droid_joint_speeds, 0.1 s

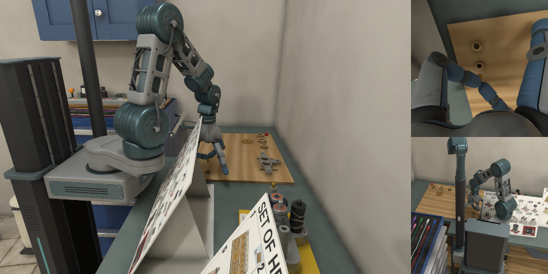R joints 28 -84 11 133 0 35 16, 365 157 862, 0 0 -100, 77 64 0, 1, tips 0 -10 128, 112 0 148, 0 11 128, -111 0 148. Torso joints 573. Base. Camera 447 -700 1292, -10 93 -36, 99 11 0

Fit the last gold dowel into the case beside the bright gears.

[-0.03, 0.04, -0.59, -0.24, 0.00, 0.84, 0.00, 1.00, 0.000, 0.000, 0.000, -0.017, 0.000, 0.008, 0.000, 0.000, 0.000, 0.016, 0.000, 0.011, 0.000, 0.000, 0.000, 0.00]
